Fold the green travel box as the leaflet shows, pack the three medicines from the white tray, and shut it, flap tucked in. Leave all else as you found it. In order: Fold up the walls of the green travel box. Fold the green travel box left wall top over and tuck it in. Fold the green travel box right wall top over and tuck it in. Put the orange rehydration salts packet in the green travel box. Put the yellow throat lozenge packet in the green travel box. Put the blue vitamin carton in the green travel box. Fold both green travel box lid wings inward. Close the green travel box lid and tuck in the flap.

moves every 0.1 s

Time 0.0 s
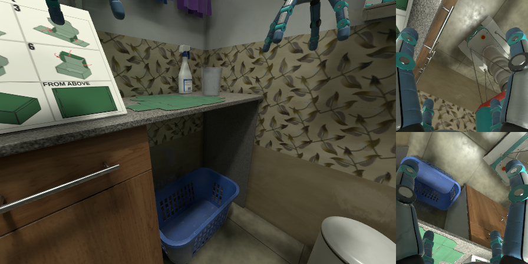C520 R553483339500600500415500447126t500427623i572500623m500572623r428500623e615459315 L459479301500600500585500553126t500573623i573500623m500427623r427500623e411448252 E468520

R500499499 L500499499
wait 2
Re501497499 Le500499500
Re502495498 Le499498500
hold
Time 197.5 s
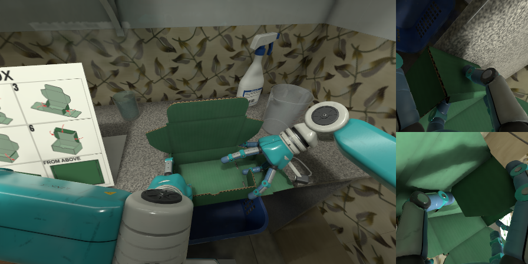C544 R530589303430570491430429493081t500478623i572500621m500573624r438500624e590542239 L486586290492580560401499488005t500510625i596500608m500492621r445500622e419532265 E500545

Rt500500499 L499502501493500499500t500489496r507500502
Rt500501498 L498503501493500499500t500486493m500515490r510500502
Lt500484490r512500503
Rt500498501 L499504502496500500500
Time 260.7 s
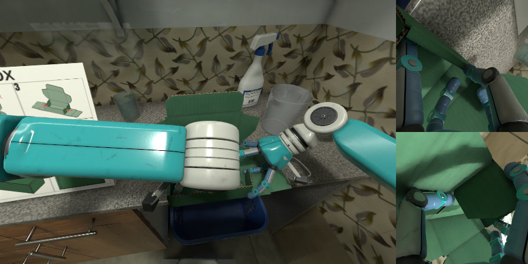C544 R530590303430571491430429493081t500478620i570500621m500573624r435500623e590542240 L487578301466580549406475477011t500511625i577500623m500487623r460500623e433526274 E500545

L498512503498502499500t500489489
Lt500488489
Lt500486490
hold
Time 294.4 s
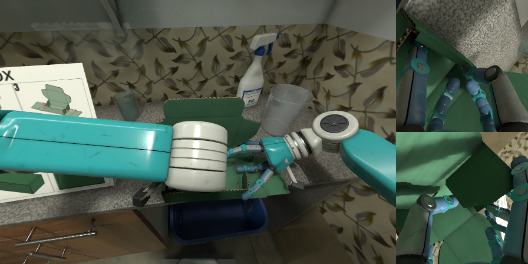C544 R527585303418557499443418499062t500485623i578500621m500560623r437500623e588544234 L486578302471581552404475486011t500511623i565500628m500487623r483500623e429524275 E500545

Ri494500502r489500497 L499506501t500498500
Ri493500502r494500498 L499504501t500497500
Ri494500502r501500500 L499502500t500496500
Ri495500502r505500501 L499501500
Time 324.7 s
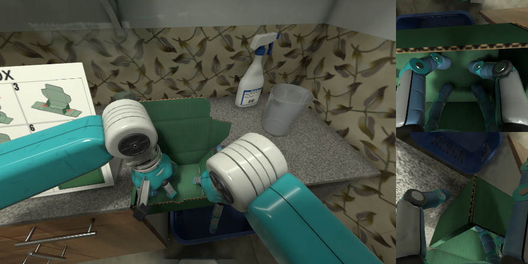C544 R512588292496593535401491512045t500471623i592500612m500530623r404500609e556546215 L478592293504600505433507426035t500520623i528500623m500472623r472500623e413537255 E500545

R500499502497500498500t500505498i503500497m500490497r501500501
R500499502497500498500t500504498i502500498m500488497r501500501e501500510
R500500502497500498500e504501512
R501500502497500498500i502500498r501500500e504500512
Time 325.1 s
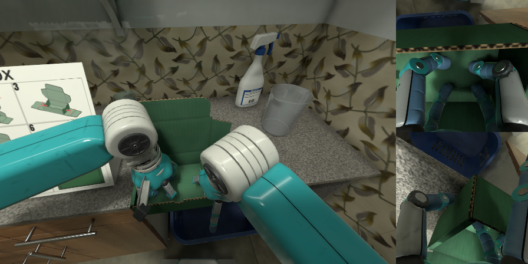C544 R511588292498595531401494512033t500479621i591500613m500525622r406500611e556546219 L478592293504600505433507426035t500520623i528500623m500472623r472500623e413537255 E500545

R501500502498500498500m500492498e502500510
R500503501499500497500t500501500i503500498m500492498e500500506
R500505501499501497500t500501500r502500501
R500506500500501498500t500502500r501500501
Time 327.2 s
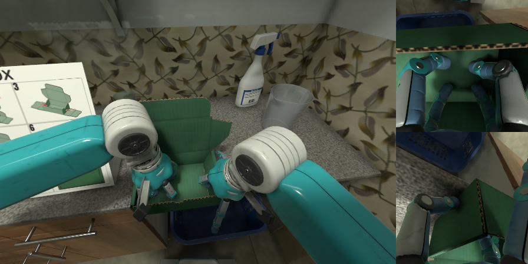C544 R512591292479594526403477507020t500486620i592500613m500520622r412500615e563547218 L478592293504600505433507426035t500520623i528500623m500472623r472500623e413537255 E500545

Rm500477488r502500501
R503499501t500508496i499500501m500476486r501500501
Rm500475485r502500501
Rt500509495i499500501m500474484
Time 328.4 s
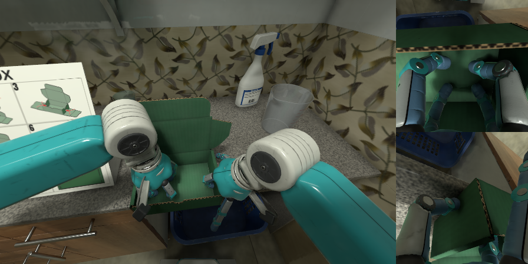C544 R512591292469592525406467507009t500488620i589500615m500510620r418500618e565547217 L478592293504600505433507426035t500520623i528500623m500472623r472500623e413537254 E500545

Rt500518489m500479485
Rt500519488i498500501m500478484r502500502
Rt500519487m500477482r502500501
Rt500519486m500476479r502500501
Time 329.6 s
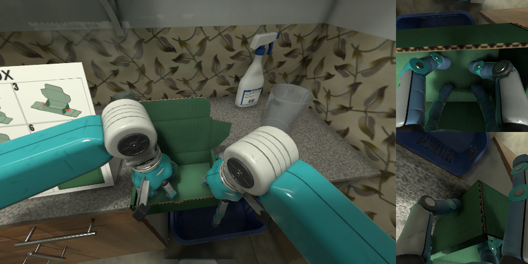C544 R512591292487595528401485506004t500490620i580500621m500507618r424500621e562547219 L478592293504600505433507426035t500520623i528500623m500472623r472500623e413537254 E500545

R498499500501500490500i501500499m500474478
R498500500501500490500
R499500500501500490500t500523482i501500499
R499500500501499490500i499500501
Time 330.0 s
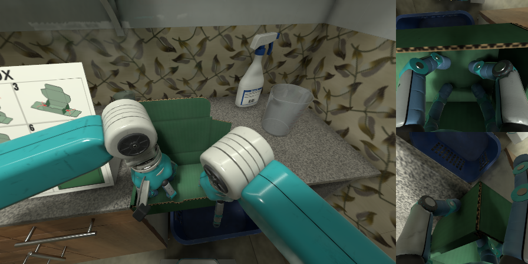C544 R512591292502596529400500507003t500490620i580500620m500507618r424500621e559546222 L478592293504600505433507426035t500520623i528500623m500472623r472500623e413537255 E500545

R499501500501499490500i497500501r501500501
R499501500501499490500
R499501500501498492500i500500499m500472477
Ri498500501
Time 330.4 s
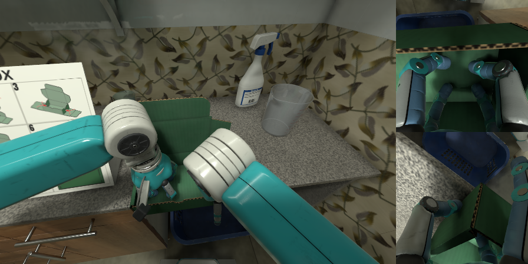C544 R512591293511595531401508508004t500491619i578500621m500509619r421500621e557546224 L478592293504600505433507426035t500520623i528500623m500472623r472500623e413537254 E500545

hold
hold
R498501499t500512492i499500500m500483490r502500501
R498502499499497497500t500501500i502500499m500499500r500500501
R499503499t500499500m500501500r501500500
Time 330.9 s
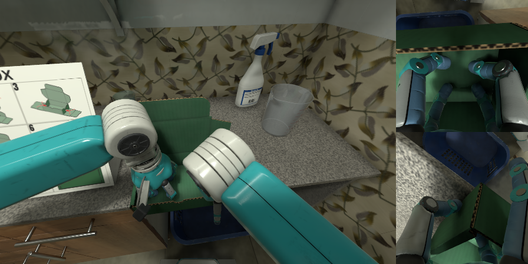C544 R512591293511595530401508509005t500491620i576500622m500509619r420500620e557546224 L478592293504600505433507426035t500520623i528500623m500472623r472500623e413537254 E500545

R498503499t500497500i502500499m500503501r501500500
R498503499m500502500r501500500
Rr503500501
Rr503500502
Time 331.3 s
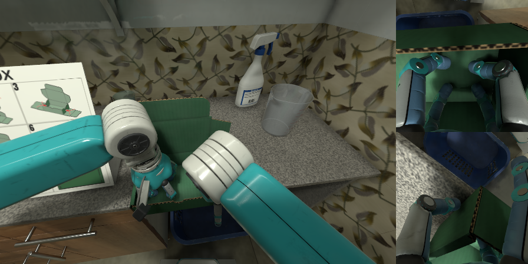C544 R513592292512595530401510508011t500488620i578500621m500513619r418500618e557546224 L478592293504600505433507426035t500520623i528500623m500472623r472500623e413537255 E500545

Rt500499500
Rt500496500i501500499m500503500
R497500500t500492502i510500495m500508502r496500498
R497499500t500491502i513500492m500512503r494500496
R497498500t500493502i513500492m500509503r493500495
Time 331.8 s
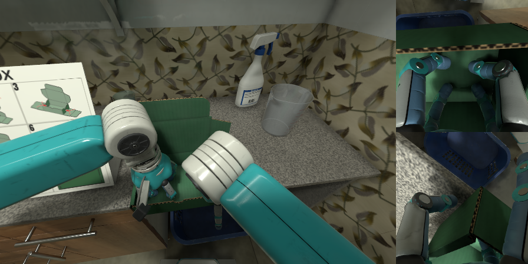C544 R513592292512595530401510508024t500481621i586500617m500518621r414500617e557546224 L478592293504600505433507426035t500520623i528500623m500472623r472500623e413537255 E500545

R496496501i506500495r494500495
Rt500497501i505500496m500505502r492500494
R497498501i504500497m500503502r491500493
Ri505500496m500501501r491500492
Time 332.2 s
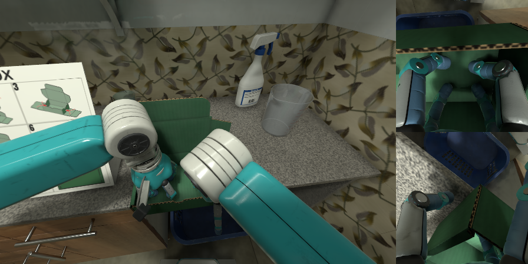C544 R512591292512595530401511507034t500477623i593500611m500524623r406500611e557546225 L478592293504600505433507426035t500520623i528500623m500472623r472500623e413537255 E500545

Rr491500492
R499497501500499500500r493500492
R500488500500500503500
R501478500500502507500r494500493
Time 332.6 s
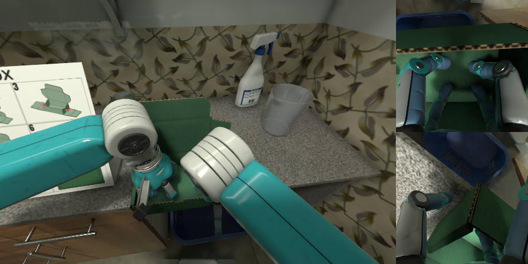C544 R512590292511595530401510506034t500476623i596500609m500524623r403500607e557546224 L478592293504600505433507426035t500520623i528500623m500472623r472500623e413537254 E500545

R502473500501503508500r494500493e500500491
R501471500502502508500r491500491e499500490
R501472498501502508500r496500496 L499510499i501500501
R502476499500502507500r501500501
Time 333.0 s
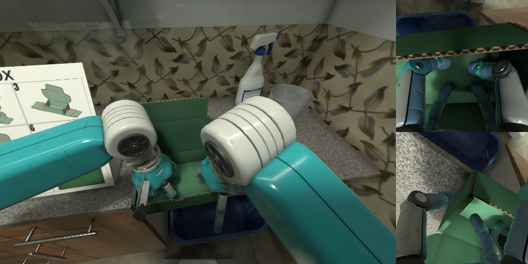C544 R513577291499595530401496511034t500476623i596500609m500524623r400500605e557546221 L478592293505600505433507426034t500519622i528500623m500472623r472500623e413537254 E500545

R502486500500502504500r503500503
Rr503500503
hold
hold
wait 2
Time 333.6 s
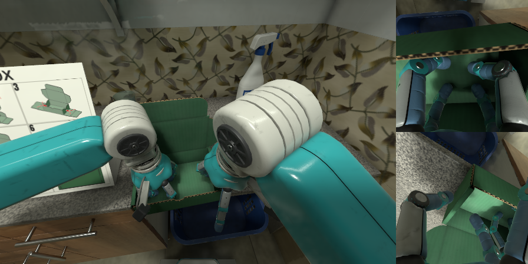C544 R513574291496595530401492513034t500476623i596500609m500524623r404500609e556546220 L478592293505600505433507426034t500519622i528500623m500472623r472500623e413537254 E500545

R500500503
hold
hold
hold
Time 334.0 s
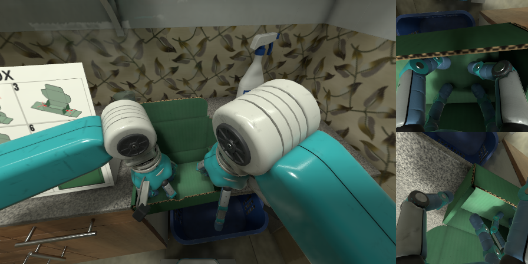C544 R513574291496595530401492513034t500476623i596500609m500524623r404500609e556546221 L478592293505600505433507426034t500519622i528500623m500472623r472500623e413537254 E500545

Rt500514500i495500504m500492501r505500504
Ri486500511r514500510
Ri487500509m500492501r511500508
Ri483500511m500490499r517500511
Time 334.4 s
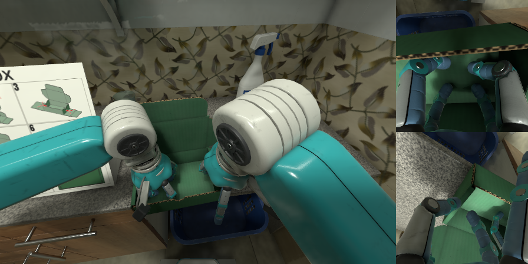C544 R513574291496595530401492513014t500490623i585500618m500517625r418500619e556546221 L478592293505600505433507426034t500519622i528500623m500472623r472500623e413537254 E500545

Rt500501500i482500510r518500509
Ri482500508r518500508
Ri481500507r519500507
Ri481500506r520500505
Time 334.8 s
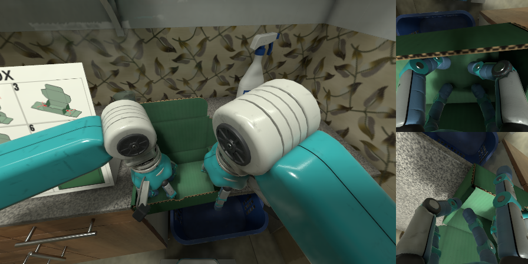C544 R513574291496595530401492513007t500490623i560500629m500510623r440500629e556546221 L478592293505600505433507426034t500519622i528500623m500472623r472500623e413537254 E500545

Ri480500504r520500504
Ri480500503r520500502
Ri480500501r520500501
Ri483500500r516500500
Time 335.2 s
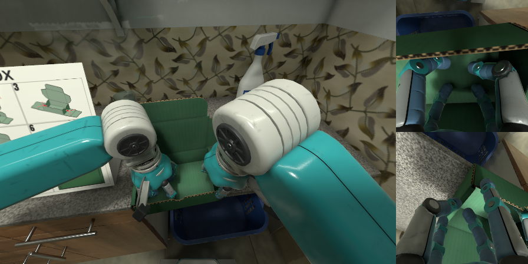C544 R513574291496595530401492513007t500490623i539500632m500510623r463500632e556546221 L478592293505600505433507426034t500519622i528500623m500472623r472500623e413537254 E500545

Rr514500499
R499499501i485500498r510500499e515502512
Ri480500497r508500498e530502526
Ri480500497r506500498e534499532
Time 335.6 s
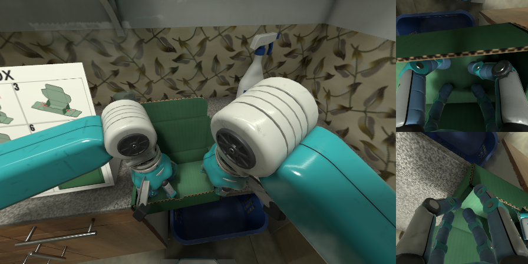C544 R513574291496595530401492513007t500490623i529500632m500510623r476500631e562547226 L478592293505600505433507426034t500519622i528500623m500472623r472500623e413537254 E500545

R501500503i480500496r505500498e532496534
Ri481500495r506500498e530493535
Rr506500497e528490536
Rr506500497e525487536
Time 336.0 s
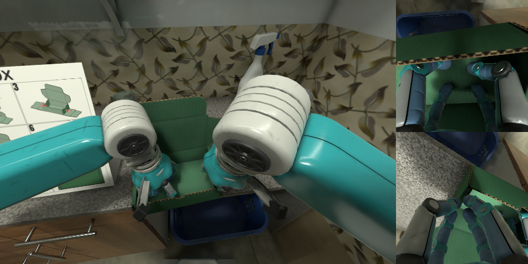C544 R513574291496595531401492513007t500490623i511500627m500510623r483500628e575543241 L479592293505600506433508426033t500518622i528500623m500472623r472500623e413537254 E500545

R500499500r505500497e523483536
Ri499500500r505500497e520480536
R500499501r505500497e517478537
Re514476536
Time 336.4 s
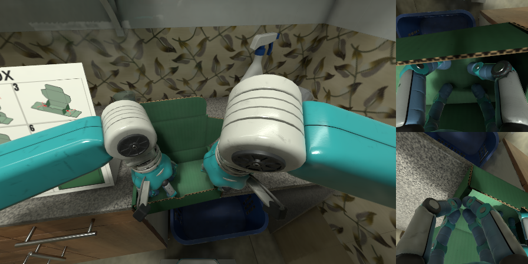C544 R513574291496595531401492512007t500490623i510500627m500510623r488500625e584535257 L479592293505600506433508426033t500518622i528500623m500472623r472500623e413537254 E500545

Re511474535
Rr501500499e508471535
Re504469534
R500497501496502500500e501473527
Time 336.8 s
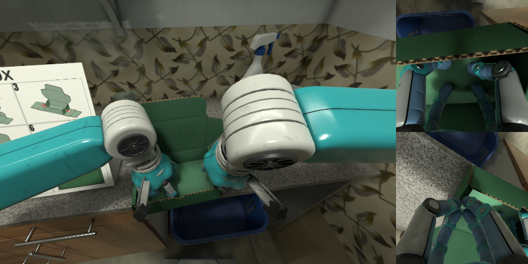C544 R513574291496595530401492513007t500490623i509500627m500510623r490500623e587522272 L479592293505600506433508426033t500518622i528500623m500472623r472500623e413537254 E500545

R500495501491506501500e498484516
R499495503489510501500e497495506
R497497505491512501500
R495499506493513501500
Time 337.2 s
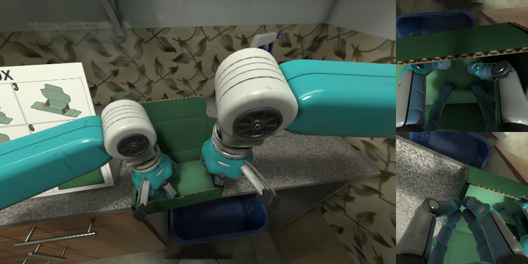C544 R512573292498599517405493529007t500490623i509500627m500510623r490500623e586519277 L479592293505600506433508426033t500518622i528500623m500472623r472500623e413537254 E500545

R495500507494514502500
R496500508495515502500
R496501508495515501500
R495501507495515501500
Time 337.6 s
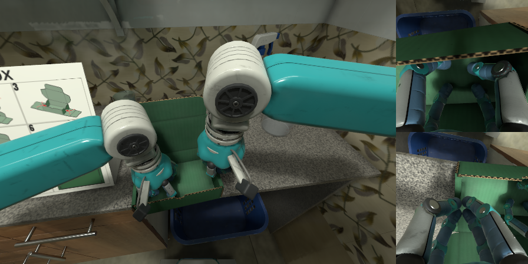C544 R510573295499600509414495550007t500490623i509500627m500510623r490500623e582521276 L479592293505600506433508426033t500518622i528500623m500472623r472500623e413537254 E500545

R495501508496515501500
R496500506497511501500
hold
hold
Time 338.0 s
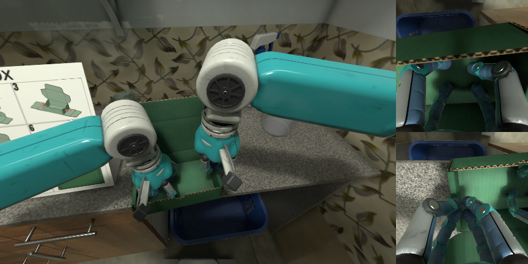C544 R509574297499600506421496561007t500490623i509500627m500510623r490500623e580522275 L479592293505600506433508426033t500518622i528500623m500472623r472500623e413537254 E500545

hold
hold
R500503505497496499500
R500507509495492499500
R499507507496494500500
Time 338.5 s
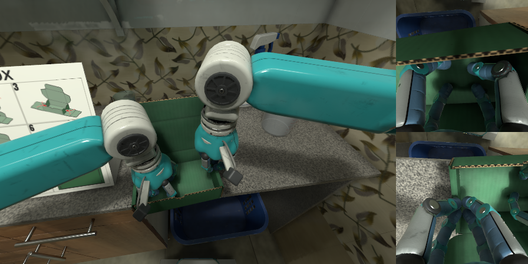C544 R509575299500600502418499557007t500490623i509500627m500510623r490500623e579521276 L479592293505600506433508426033t500518622i528500623m500472623r472500623e413537254 E500545

R500507503
R500507501
R500507500500499500500
R500509500
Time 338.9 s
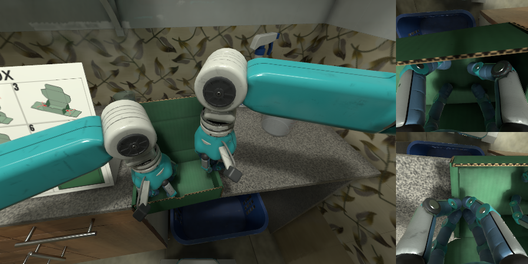C544 R509578300499600501416499554007t500490623i509500627m500510623r490500623e578521276 L478592293505600506433508426033t500518622i528500623m500472623r472500623e413537254 E500545

R500511500t500499501r499500501
Rt500499502r498500502
Rt500498503
Rt500498504r497500503
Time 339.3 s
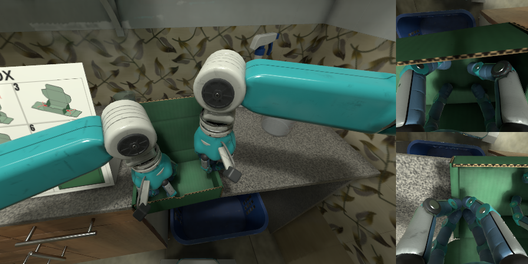C544 R509578300500600501416499554006t500491623i509500627m500510623r491500623e578521276 L478592293505600506433508426033t500518622i527500623m500472623r472500623e413537255 E500545

Rt500497504
hold
hold
R500504501t500498499r499500499
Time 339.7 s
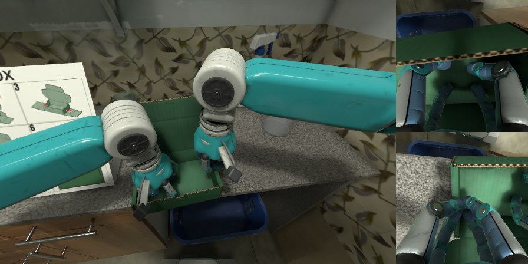C544 R509577300500600501416500554005t500492624i510500627m500510623r490500624e578521277 L478592293505600506433508426033t500518622i527500623m500472623r472500623e413537255 E500545

R501497501t500496497r499500498
R503490501500500501500t500492498r497500499
R507484500501500502500t500498498r499500499 L499510499
R515485500503498503500t500501501r500500501 L504509501
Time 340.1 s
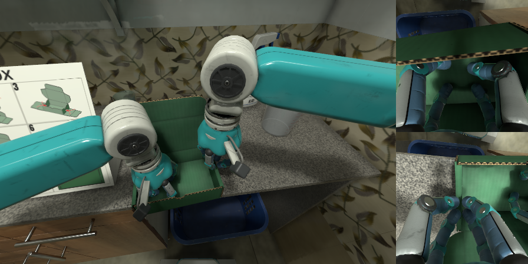C544 R511573299498600502416497554010t500486622i510500627m500510623r489500623e580520277 L479592293505600505433507426033t500519622i527500623m500472623r472500623e413537254 E500545

R523488501504497504500t500504501 L509509503500502500500
R527489502504497505500 L513508504
R526490503503497505500r501500500 L516508504501502498500
R516493502502498503500 L515508504501502498500
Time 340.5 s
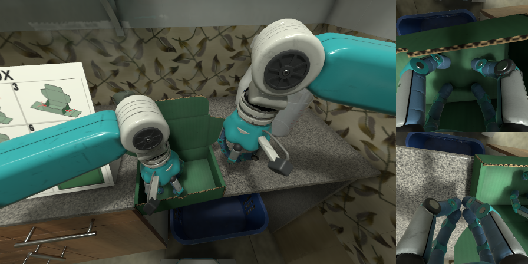C544 R522569300491599507414489549007t500490623i510500627m500510623r490500623e594519274 L483591295504600505431506428040t500525624i528500624m500472623r472500623e417536257 E500545

L513506504
L508496503501501498500
L504486501
L501485500
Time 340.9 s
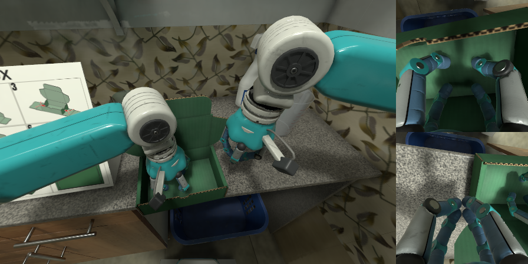C544 R522568300491599507414489549007t500490623i510500627m500510623r490500623e596518273 L486588296505600505430507429040t500526625i528500624m500472623r472500623e419536258 E500545

L500492498
hold
hold
hold
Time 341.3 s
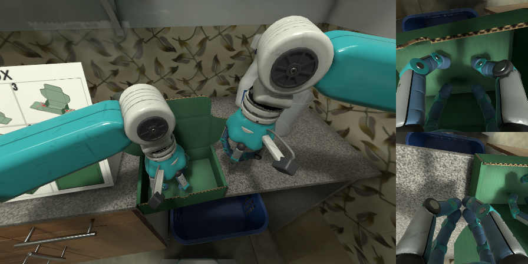C544 R522568300491599507414489549007t500490623i510500627m500510623r490500623e596518273 L486587296506600505430508429040t500526625i528500624m500472623r472500623e419535258 E500545

hold
R500499498
R500499497
hold
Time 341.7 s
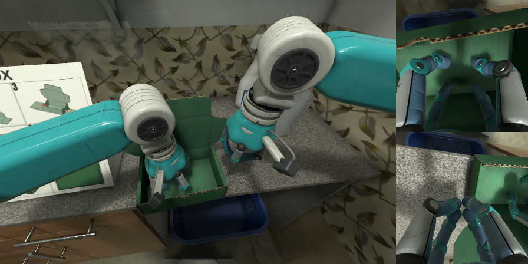C544 R522568299491599507414489549007t500490623i510500627m500510623r490500623e596518273 L486587296506600505430508429040t500526625i528500624m500472623r472500623e419536258 E500545

hold
hold
L500487499
L500474499
L500470500
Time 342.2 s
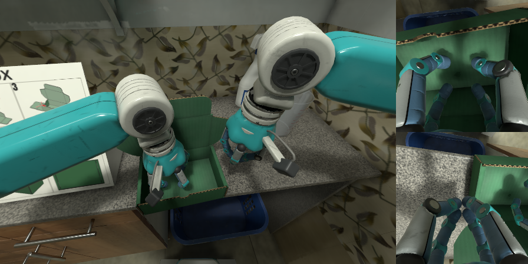C544 R522568299491599507414489549007t500490623i510500627m500510623r490500623e596518273 L486582295506600505430508429040t500526625i528500624m500472623r472500623e419535260 E500545

L498471499501500500500
L490474495503500501500
L480477491504500501500
L469480486506500502500
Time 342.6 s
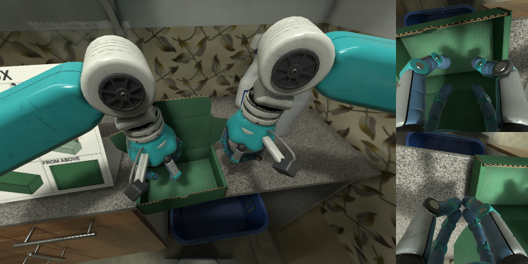C544 R522568299491599507414489549007t500490623i510500627m500510623r490500623e596518273 L481570294505599509430510429040t500526625i528500624m500472623r472500623e414534260 E500545

L461483483509501502500
L458484481510501502500
L458484481509501502500
L458485481509501503500
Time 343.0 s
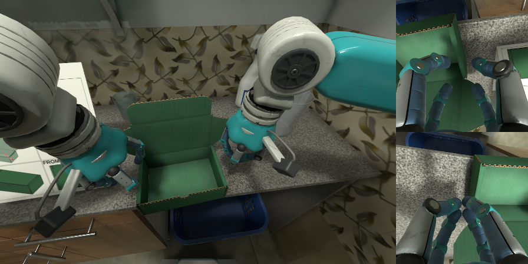C544 R522568299491599507414489549007t500490623i510500627m500510623r490500623e596518273 L463563287503597523429518432040t500526625i528500624m500472623r472500623e396531252 E500545

L461486483509500503500
L476490489
L492496496502500500500
hold
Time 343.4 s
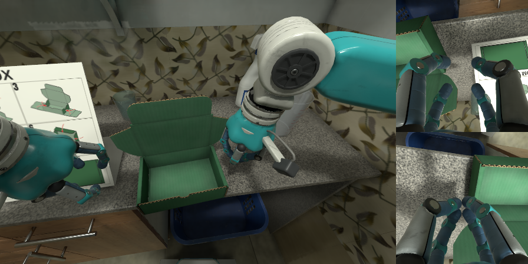C544 R522568299491599507414489549007t500490623i510500627m500510623r490500623e596518273 L452559283501595531428523434040t500526625i528500624m500472623r472500623e385528245 E500545

hold
Lt500488498i491500500m500508500r509500500
Lt500484498i492500501m500508502r508500501
Li492500501m500508501r508500501
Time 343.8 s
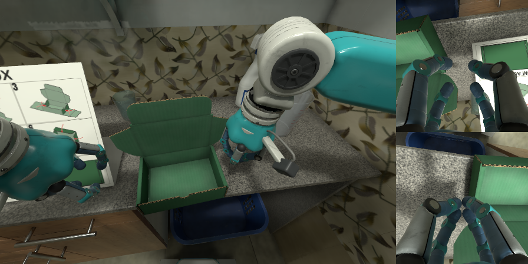C544 R522568299491599507414489549007t500490623i510500627m500510623r490500623e596518273 L452559283501595532428523434027t500517624i524500624m500476624r477500623e385528245 E500545

Lt500493499i492500501m500508501r508500501
Li490500499m500510499r509500500
Li490500498m500510498r510500499
hold
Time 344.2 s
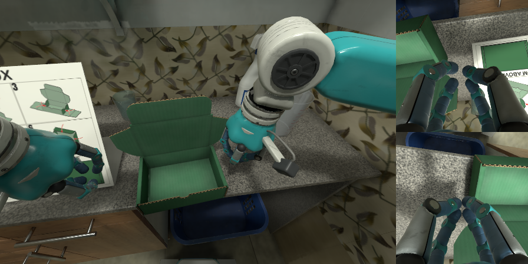C544 R522568299491599507414489549007t500490623i510500627m500510623r490500623e596518273 L452559283501595531428523434013t500510623i516500625m500484625r484500624e385528245 E500545

hold
hold
L509506504494495500500m500501500
L518512509489490499500i499500500
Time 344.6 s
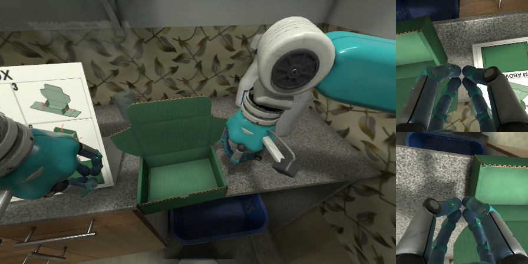C544 R522568299491599507414489549007t500490623i510500627m500510623r490500623e596518273 L454561283500596528430520431007t500510623i511500623m500489623r490500623e388529246 E500545

L523514511487488498500e530510518
L522514510487489498500e523502523
L520514509489491499500e518497524
L519514508491493499500e516496521
